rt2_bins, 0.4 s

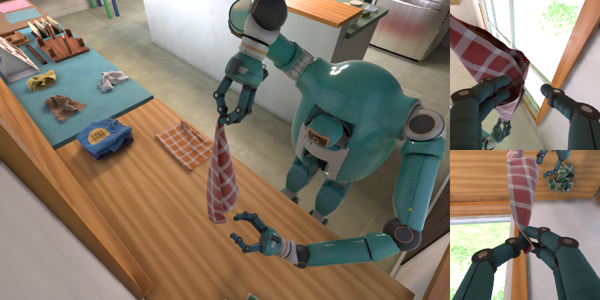R 545 -90 1350, 53 2 -85, -2 100 1, 0, tips 0 -2 142, 12 7 145, -12 5 145. L 580 2 980, 48 -77 42, 85 53 0, 45, tips 0 32 146, 12 -31 147, -12 -31 147. Base. Camera 868 252 1761, -46 -49 -74, -72 69 0

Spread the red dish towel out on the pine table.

0 128 128 128 128 128 128 255 128 128 128 128 128 128 128 128 128 129 113 135 135 133 174 188 128 122 127 128 133 127 128 133 127 128 128 128
